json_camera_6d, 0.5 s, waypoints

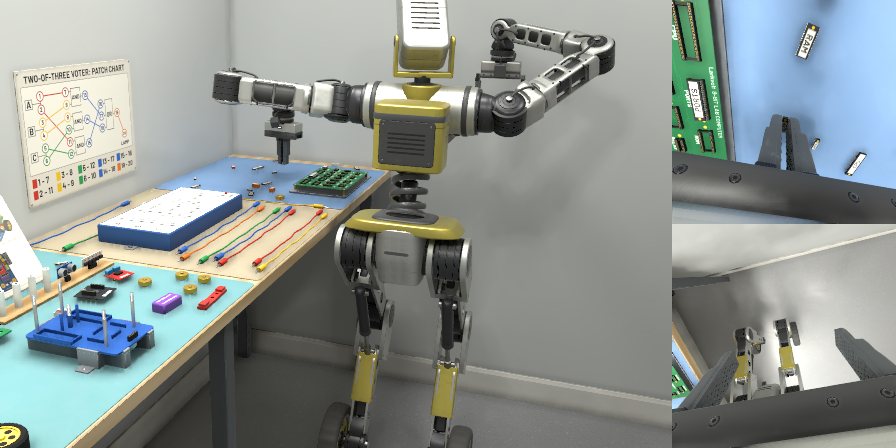R 477 -355 2040, -1 95 30, 95 10 -29, 110. L -165 -201 2178, -3 95 31, -89 -16 42, 7. Base. Camera 536, 2 -95 -30
{"right": {"position": [0.477, -0.355, 2.040], "rotation": [0.303, -0.283, 0.910, 0.953, 0.103, -0.285], "gripper": 0.110}, "left": {"position": [-0.165, -0.201, 2.178], "rotation": [-0.452, 0.264, -0.852, -0.892, -0.161, 0.423], "gripper": 0.007}, "base": [0.000, 0.000, 0.000]}

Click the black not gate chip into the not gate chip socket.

{"right": {"position": [0.477, -0.356, 2.040], "rotation": [0.303, -0.284, 0.910, 0.953, 0.103, -0.285], "gripper": 0.110}, "left": {"position": [-0.053, -0.215, 2.195], "rotation": [0.463, 0.279, -0.841, -0.886, 0.122, -0.447], "gripper": 0.000}, "base": [0.000, 0.000, 0.000]}
